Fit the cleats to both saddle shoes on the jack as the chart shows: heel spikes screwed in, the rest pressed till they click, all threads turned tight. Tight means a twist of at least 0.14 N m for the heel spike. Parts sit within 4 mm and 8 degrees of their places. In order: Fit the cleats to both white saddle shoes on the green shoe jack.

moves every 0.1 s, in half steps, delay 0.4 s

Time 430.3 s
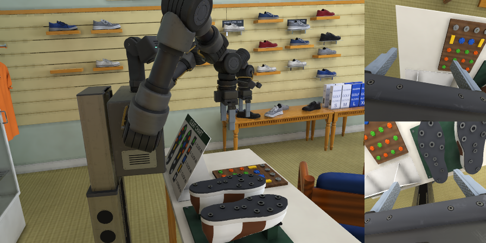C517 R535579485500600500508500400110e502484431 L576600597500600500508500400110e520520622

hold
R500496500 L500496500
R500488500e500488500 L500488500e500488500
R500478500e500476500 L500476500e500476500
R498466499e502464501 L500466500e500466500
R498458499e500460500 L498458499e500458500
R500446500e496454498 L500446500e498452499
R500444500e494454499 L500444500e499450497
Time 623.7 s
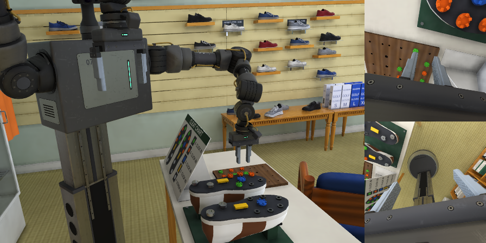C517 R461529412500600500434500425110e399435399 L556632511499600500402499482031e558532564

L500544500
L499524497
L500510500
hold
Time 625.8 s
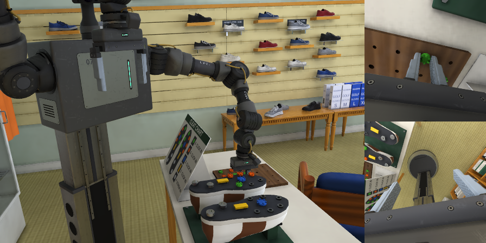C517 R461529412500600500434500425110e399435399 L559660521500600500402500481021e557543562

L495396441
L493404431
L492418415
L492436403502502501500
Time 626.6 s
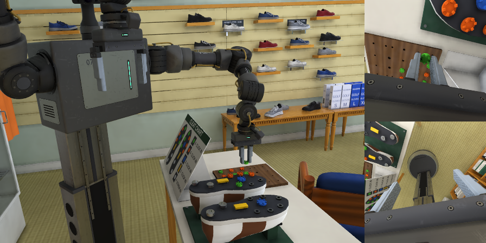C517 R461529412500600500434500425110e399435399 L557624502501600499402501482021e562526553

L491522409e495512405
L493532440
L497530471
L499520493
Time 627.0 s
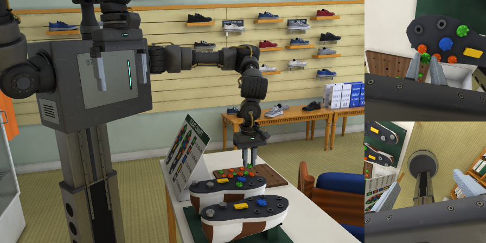C517 R461529412500600500434500425110e399435399 L555621478500600500402500482021e564526528

L502508501
hold
hold
L498500499
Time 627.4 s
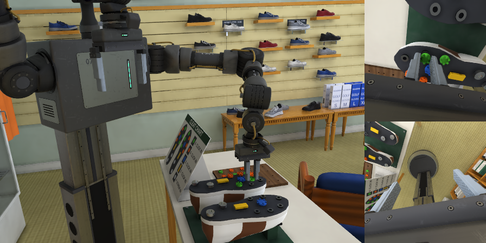C517 R461529412500600500434500425110e399434399 L554627467500600500402500482021e563530520

hold
L499502502
L499506502
L499508502
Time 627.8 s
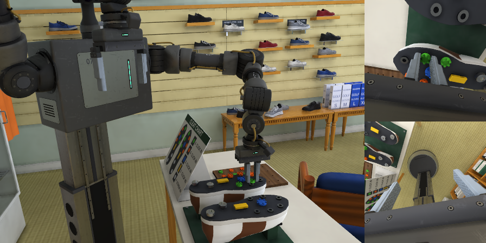C517 R461529412500600500434500425110e399434399 L554627467500600500402500482021e563530520

L498510499
L500512500
L500514500
L500516500
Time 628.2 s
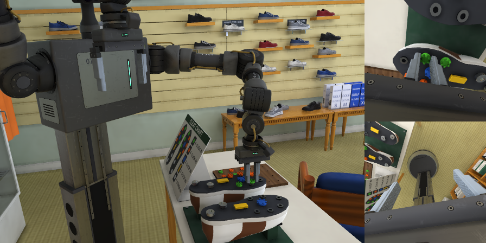C517 R461529412500600500434500425110e399434399 L554628467500600500402500482021e563531520

L500520500
L500520500
hold
hold
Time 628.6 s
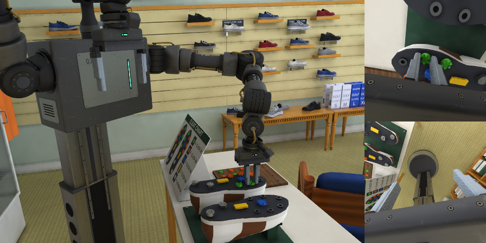C517 R461529412500600500434500425110e399434399 L554629467501600500402501482021e563532519

L499510502
L499502502499500502510
L499500502
hold
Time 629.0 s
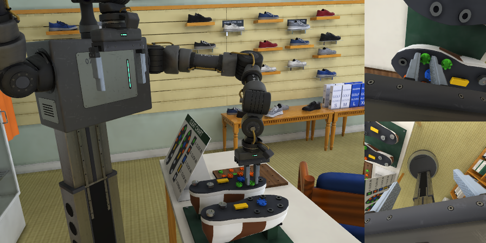C517 R461529412500600500434500425110e399434399 L554630467501600500402501482021e563532519

hold
L498494499
L500484500
L502472505
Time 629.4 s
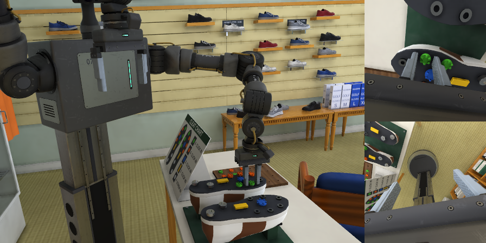C517 R462529412500600500434500425110e399435399 L554630467500600500402500483031e563532520

L505462530
L504458561
L502468596
L498488621e499482610
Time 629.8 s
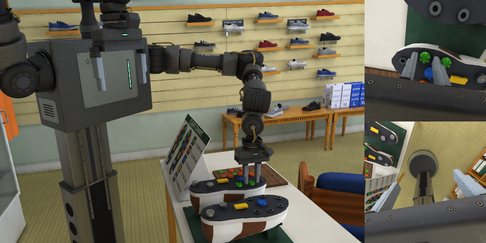C517 R461529412500600500434500425110e399434399 L554627468500600499402500482031e563530521

L494506632502498501500e491492622
L487518629
L479536622
L472556614
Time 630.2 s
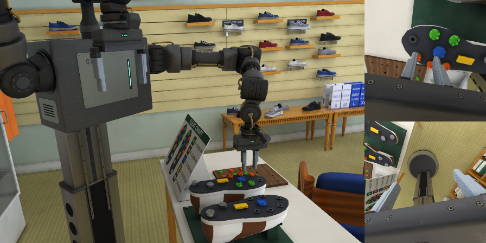C517 R461529412500600500434500425110e399435399 L555621485501600499402500482031e564525539

L467570607
L463578598
L466588584500498500500
L471592564e480536530
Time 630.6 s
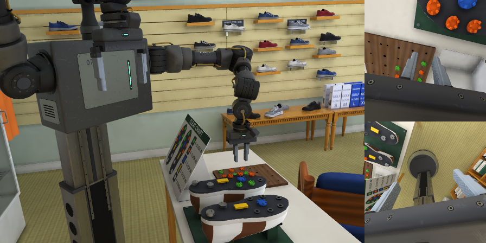C517 R461529412500600500434500425110e399435399 L551628511500600500402500482031e559529563

L481586540e490536506
L492570516e498532490
L498546504e502522488
L500524500
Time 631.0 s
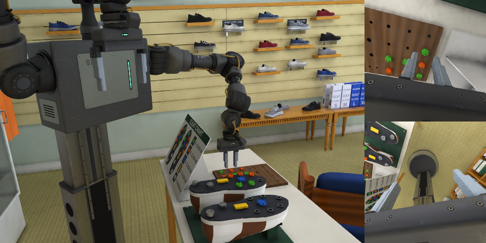C517 R461529412500600500434500425110e399435399 L544645528500600500402500481031e553536574

hold
L498502499
hold
hold
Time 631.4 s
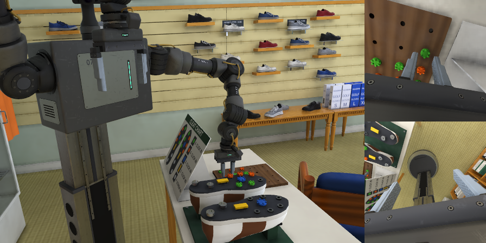C517 R461529412500600500434500425110e399435399 L543656530500600500402500481031e553541572

hold
L500512500
L500524500
L500526500
L500518500500500500469
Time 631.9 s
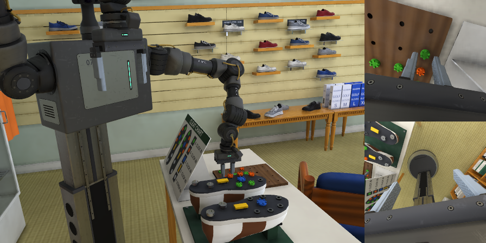C517 R461529412500600500434500425110e399435399 L543657530500600500402500481031e553542572

L500510500
hold
L500500500
hold
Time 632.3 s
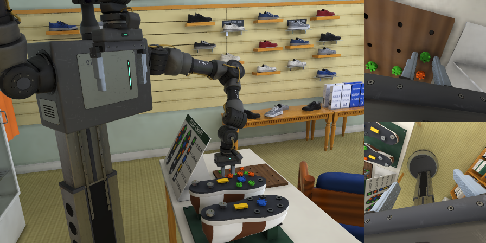C517 R461529412500600500434500425110e399435399 L543661530500600500402500481031e554544570

hold
L500498500
L500486500
L501468498
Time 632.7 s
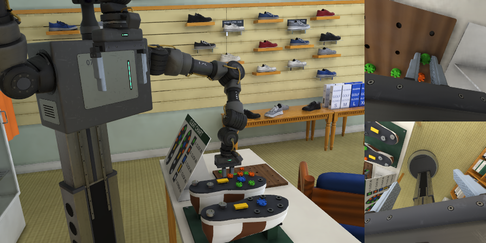C517 R461529412500600500434500425110e399435399 L543662530500600500402500481021e554545570

L502444492
L505424482
L513410462
L522404440500502500500e520454474
L530408425
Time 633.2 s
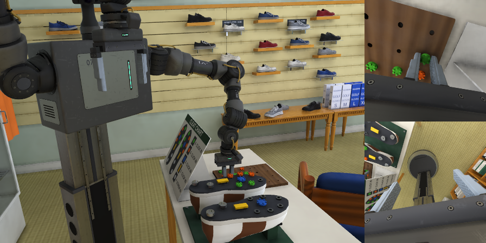C517 R461529412500600500434500425110e399435399 L543657530500600500402500481021e553541572

L534414414
L536424406
L537432400
L538448396502502501500
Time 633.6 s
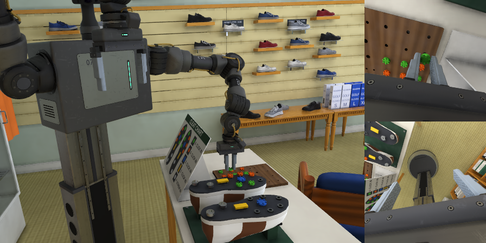C517 R461529412500600500434500425110e399435399 L546639521500600499402500481021e556532569

L540466388e522478397
L541486386e516488391
L541502391e509500392
L534522414e502512413
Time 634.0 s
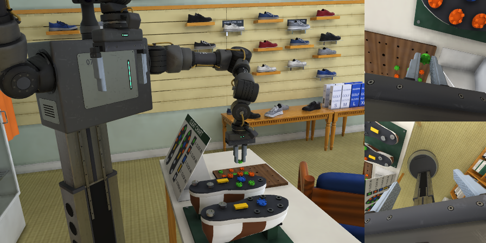C517 R461529412500600500434500425110e399435399 L554624502500600500402500482021e562527553

L521532443
L508532475
L504520493
L502510501
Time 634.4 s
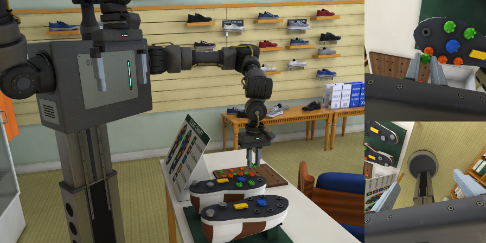C517 R461529412500600500434500425110e399435399 L562622479499600501402499482021e564526531

L499504502
hold
hold
hold
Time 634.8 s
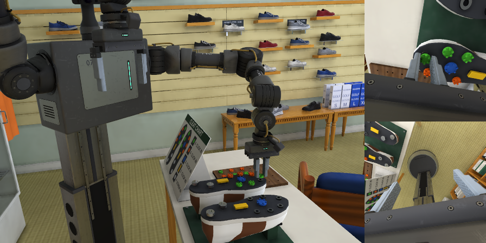C517 R461529412500600500434500425110e399435399 L564627474500600500402500482021e564529527

L499502502
L499506502
L500510500
L500510500
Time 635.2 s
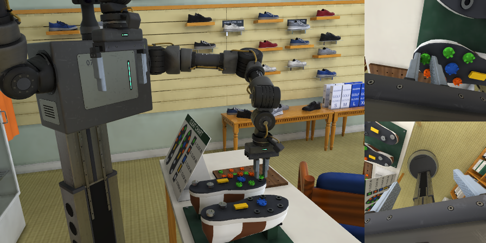C517 R461529412500600500434500425110e399435399 L564627474500600500402500482021e564529527

L500512500
L500512500
L500516500
L500520500
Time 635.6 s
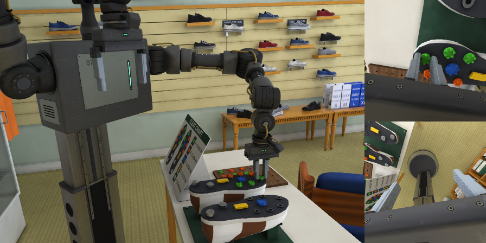C517 R461529412500600500434500425110e399435399 L564629474500600500402500482021e564530527

hold
hold
L499510502
L498502504
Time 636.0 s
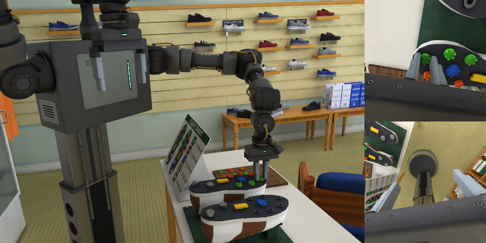C517 R461529412500600500434500425110e399435399 L564630474500600500402500482021e564531527

L497500505500498500500
L499500506
L499500506500498500500
L498500504500498500510
hold
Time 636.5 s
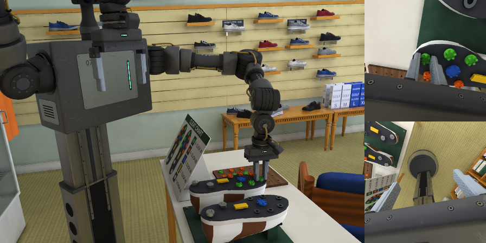C517 R462530412500600500434500425110e399435399 L564630474500600500402500482021e564531527

hold
hold
hold
hold
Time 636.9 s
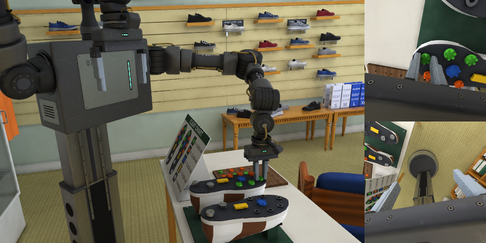C517 R461529412500600500434500425110e399435399 L564630475501600500402501481021e564531528

hold
hold
L499498502
L499486502500502500500
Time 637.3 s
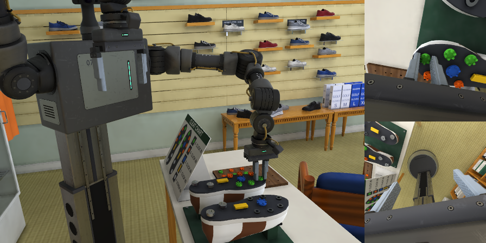C517 R461529412500600500434500425110e399435399 L564630475500600500402500481031e564531528

L501472507500504500500
L500458530
L501456559
L501470598
L502488625e488482618
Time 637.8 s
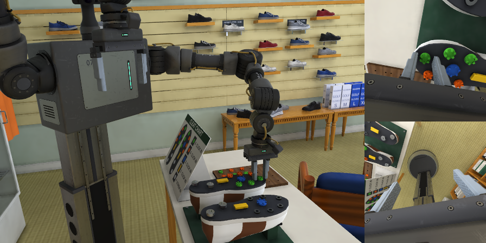C517 R461529412500600500434500425110e399435399 L564628475500600500402500482031e564529529

L504508640
L503522637
L501536636501498503500
L502540630
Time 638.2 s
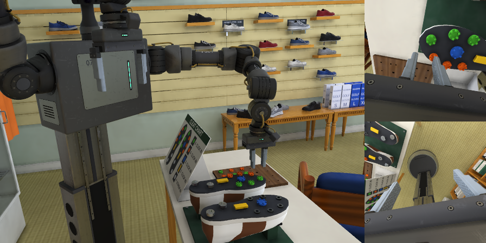C517 R461529412500600500434500425110e399435399 L564621490501600500402501483031e563525548

L502546630
L501550629
L502554630501498498500
L502556625
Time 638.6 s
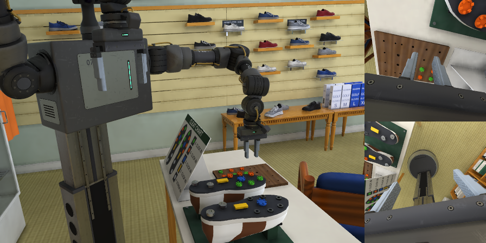C517 R461529412500600500434500425110e399435399 L565626518500600500402500482031e555527572

L502566609
L501576589
L502574553
L502566522
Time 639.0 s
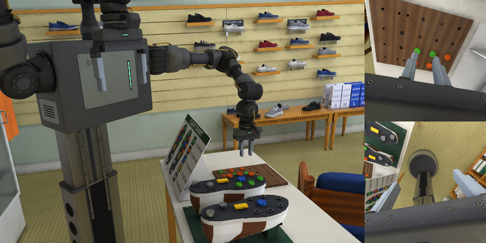C517 R461529412500600500434500425110e399435399 L565637544500600500402500481031e545529589

L501546503
L498524499
L498508499
hold
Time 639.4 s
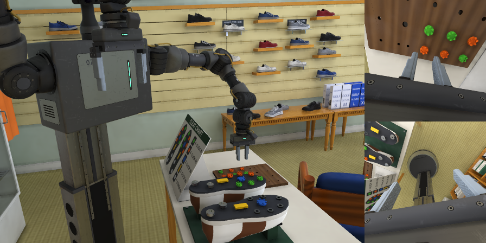C517 R461529412500600500434500425110e399435399 L566651560500600500402500481031e545533589

hold
hold
hold
L500514500
